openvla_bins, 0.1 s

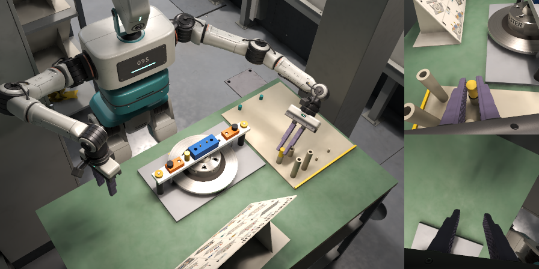R -307 168 1374, -3 61 79, -77 -52 37, 45. L 309 59 1639, -52 84 14, -76 -53 38, 18. Base. Camera 1414, 3 -61 -79

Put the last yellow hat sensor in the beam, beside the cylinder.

128 128 128 128 128 128 90 128 122 120 128 128 128 1 128 128 128
